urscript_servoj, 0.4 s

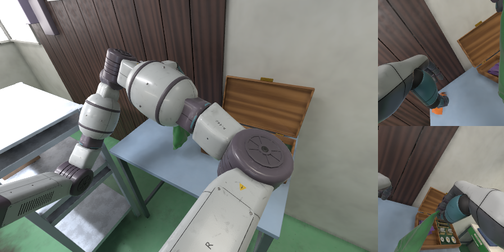R joints 111 12 -74 96 24 -110 82, 809 97 1238, 40 -14 -91, 85 -31 42, 0, tips 20 51 153, 30 63 155, 7 64 153. L joints 67 20 -4 98 27 -80 0, 891 284 1125, 37 -7 -93, -91 16 -38, 56, tips 21 -20 153, 30 -96 155, 5 -96 154. Torso joints 474. Base. Camera 289 -304 1554, 65 45 -61, 52 -85 -8
servoj([1.9381, 0.2011, -1.2839, 1.6816, 0.4135, -1.9185, 1.4321]) # right
rq_move(255) # right
set_thumb([0.020, 0.051, 0.153]) # right
set_index([0.030, 0.063, 0.155]) # right
set_middle([0.007, 0.064, 0.153]) # right
servoj([1.1641, 0.3502, -0.0625, 1.7113, 0.4766, -1.3968, 0.0008]) # left
rq_move(136) # left
set_thumb([0.021, -0.020, 0.153]) # left
set_index([0.030, -0.096, 0.155]) # left
set_middle([0.005, -0.096, 0.154]) # left
set_torso([0.474])
set_base([0.000, 0.000, 0.0000])

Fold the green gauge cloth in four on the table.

set_thumb([0.026, 0.087, 0.136]) # right
set_index([0.028, 0.038, 0.143]) # right
set_middle([0.007, 0.054, 0.149]) # right
set_index([0.030, -0.096, 0.154]) # left
set_base([0.000, 0.000, 0.0002])
